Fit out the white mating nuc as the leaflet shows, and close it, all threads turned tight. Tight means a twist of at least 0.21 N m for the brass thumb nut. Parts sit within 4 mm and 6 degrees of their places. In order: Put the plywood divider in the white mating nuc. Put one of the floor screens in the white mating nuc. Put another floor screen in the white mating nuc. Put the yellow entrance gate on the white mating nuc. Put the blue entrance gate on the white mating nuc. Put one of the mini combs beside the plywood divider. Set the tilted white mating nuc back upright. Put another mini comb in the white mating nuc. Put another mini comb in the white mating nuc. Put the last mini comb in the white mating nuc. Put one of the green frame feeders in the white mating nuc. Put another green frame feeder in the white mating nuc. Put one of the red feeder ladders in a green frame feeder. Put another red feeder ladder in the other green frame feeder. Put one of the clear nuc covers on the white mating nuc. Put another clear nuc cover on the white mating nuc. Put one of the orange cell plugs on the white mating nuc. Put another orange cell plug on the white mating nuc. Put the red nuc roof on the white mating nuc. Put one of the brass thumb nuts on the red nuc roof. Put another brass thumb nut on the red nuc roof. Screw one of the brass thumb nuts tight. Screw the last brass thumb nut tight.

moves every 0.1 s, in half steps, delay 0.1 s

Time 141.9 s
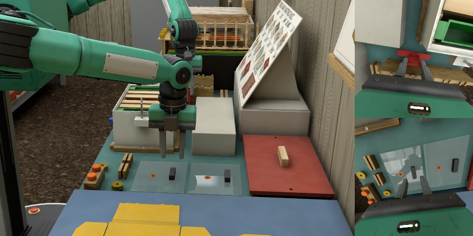C522 R500624503499600501600501493034e425543454 L508620621500600500400500509035e477520699

L499388503e472450515
L497382502500498500500e471450513
L496382500e471454510
L490386495e473456505
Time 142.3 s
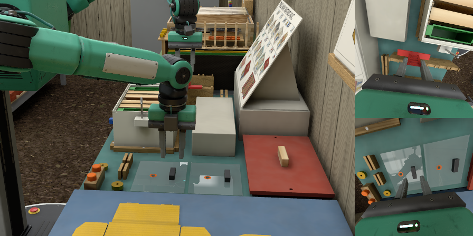C522 R500623503499600501600501493034e425543454 L508597621500600500400500508035e470509702

L465406477e478458490
L438430456e483458475
L416458439e489462462
L410482433e495470454
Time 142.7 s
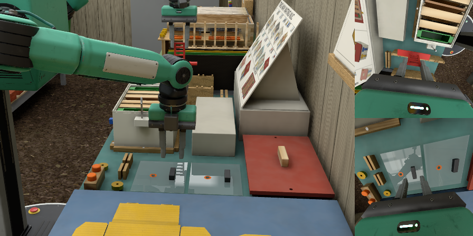C522 R500623503499600501600501493034e425543454 L499579614500600500400500508035e466500698

L416518439e507484449
L430548451e514498450
L458572474e523516460
L483578492e527528474
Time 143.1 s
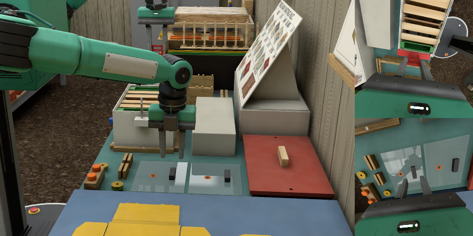C522 R500624503499600501600501493034e425543454 L483585602500600501400500508035e468498688

L496558500e522526487
L499532503e512516493
L498510501
hold
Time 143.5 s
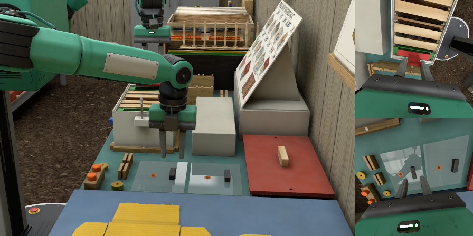C522 R500624503499600501600501493034e425543454 L482596602500600500400500507035e471501686

hold
hold
hold
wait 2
L499506505498498501500
